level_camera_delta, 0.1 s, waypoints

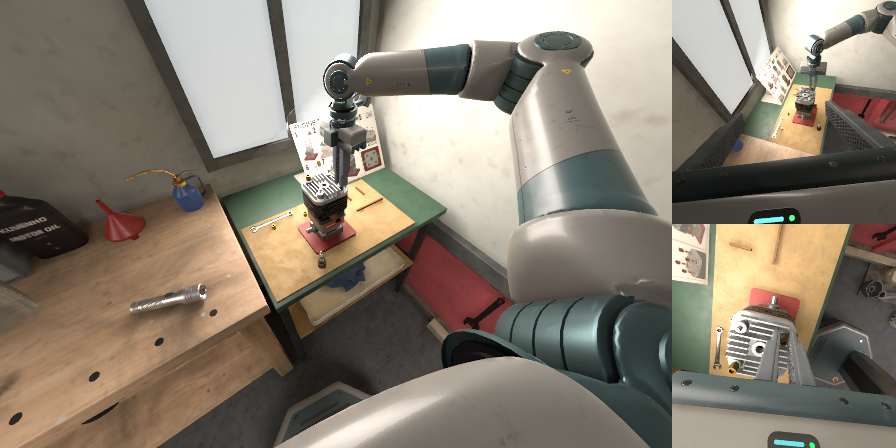R 15 391 540, 0 100 0, 63 0 -78, 12. L -363 -8 230, 45 53 72, 85 1 -53, 128. Base. Head -24 47. Camera 642, 0 73 68, 100 0 0

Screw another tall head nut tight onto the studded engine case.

R499500500500549500494 L500500500 B500500500
